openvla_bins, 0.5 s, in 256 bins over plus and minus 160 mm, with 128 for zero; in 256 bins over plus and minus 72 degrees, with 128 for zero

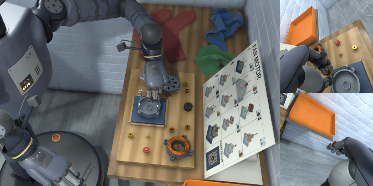R -196 212 822, 0 63 78, 92 30 -24, 96, tips 15 -12 123, 21 106 124, 4 106 125, -13 107 122, -28 104 102. L 38 10 1174, 1 63 77, -15 -76 63, 7, tips 15 -36 124, 24 -59 125, 6 -57 125, -10 -43 56, -22 -42 51. Camera 1049, 0 -63 -78

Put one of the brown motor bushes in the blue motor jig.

128 128 128 128 128 128 255 128 128 128 128 128 128 128 128 128 128 128 128 128 128 128 127 134 152 127 129 129 0 128 128 128 128 128 128 128 128 128 128 128 128 128 128 128
